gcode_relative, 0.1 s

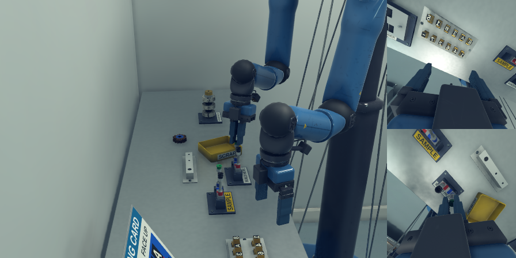R 363 28 126, 13 11 -99, 65 -76 0, 14. L 451 420 149, 0 0 -100, 0 -100 0, 94. Base. Camera 886 1144 735, -29 -86 -42, -94 33 -2

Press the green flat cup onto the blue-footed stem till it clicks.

T1 G91 G1 X0.0 Y0.0 Z0.0 A0.0 B0.0 C0.0 S0.0
